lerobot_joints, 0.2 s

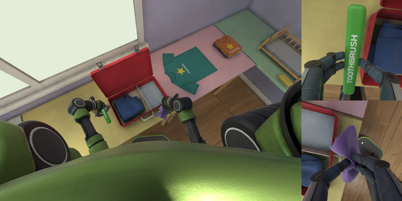R joints -11 -28 123 24 -62 142, 330 -134 181, 0 1 -100, -72 -69 0, 0, tips 0 -10 145, 12 7 146, -12 8 146. L joints 30 -14 105 40 -94 88, 365 300 139, 0 0 -100, 42 -91 0, 24, tips 0 21 145, 12 -21 146, -12 -21 146. Torso joints 761. Base. Head -6 69. Camera 87 -5 1001, 36 -4 -93, -10 -100 0
{"right_j1.pos": -10.6, "right_j2.pos": -28.0, "right_j3.pos": 122.6, "right_j4.pos": 23.7, "right_j5.pos": -61.6, "right_j6.pos": 142.0, "right_grip.pos": 0, "right_thumb_x.pos": 0.0, "right_thumb_y.pos": -10.0, "right_thumb_z.pos": 144.5, "right_index_x.pos": 11.5, "right_index_y.pos": 7.4, "right_index_z.pos": 145.7, "right_middle_x.pos": -11.5, "right_middle_y.pos": 7.5, "right_middle_z.pos": 146.4, "left_j1.pos": 29.5, "left_j2.pos": -13.7, "left_j3.pos": 105.3, "left_j4.pos": 40.2, "left_j5.pos": -93.9, "left_j6.pos": 87.5, "left_grip.pos": 19, "left_thumb_x.pos": 0.0, "left_thumb_y.pos": 20.7, "left_thumb_z.pos": 144.6, "left_index_x.pos": 11.5, "left_index_y.pos": -20.6, "left_index_z.pos": 145.7, "left_middle_x.pos": -11.5, "left_middle_y.pos": -20.7, "left_middle_z.pos": 145.8, "t1.pos": 761.5, "forward.pos": 0.0, "left.pos": 0.0, "turn_left.pos": 0.0, "pan.pos": -5.6, "tilt.pos": 68.8}

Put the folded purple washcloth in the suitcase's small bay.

{"right_j1.pos": -10.6, "right_j2.pos": -27.6, "right_j3.pos": 120.4, "right_j4.pos": 20.6, "right_j5.pos": -58.2, "right_j6.pos": 146.6, "right_grip.pos": 0, "right_thumb_x.pos": 0.0, "right_thumb_y.pos": 3.9, "right_thumb_z.pos": 138.1, "right_index_x.pos": 11.5, "right_index_y.pos": -2.9, "right_index_z.pos": 140.9, "right_middle_x.pos": -11.5, "right_middle_y.pos": -4.6, "right_middle_z.pos": 140.8, "left_j1.pos": 29.5, "left_j2.pos": -13.7, "left_j3.pos": 105.3, "left_j4.pos": 40.2, "left_j5.pos": -93.9, "left_j6.pos": 87.5, "left_grip.pos": 7, "left_thumb_x.pos": 0.0, "left_thumb_y.pos": 2.9, "left_thumb_z.pos": 138.1, "left_index_x.pos": 11.5, "left_index_y.pos": -4.8, "left_index_z.pos": 140.1, "left_middle_x.pos": -11.5, "left_middle_y.pos": -4.7, "left_middle_z.pos": 139.9, "t1.pos": 761.5, "forward.pos": 0.0, "left.pos": 0.2, "turn_left.pos": 0.0, "pan.pos": -5.5, "tilt.pos": 68.8}
